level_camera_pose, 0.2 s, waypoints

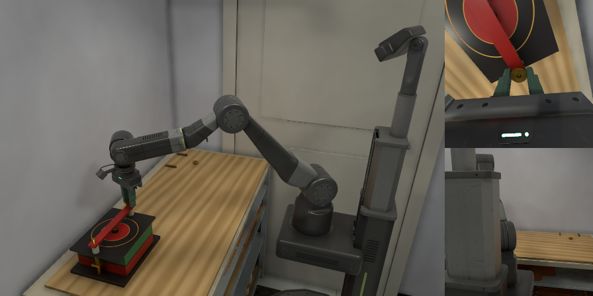R -325 728 1085, 0 100 0, -75 0 66, 27. Base. Camera 896, 0 43 90, 100 0 0
R419682521500600500425500566027 B500500500

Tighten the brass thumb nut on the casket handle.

R419682521500600500467500595024
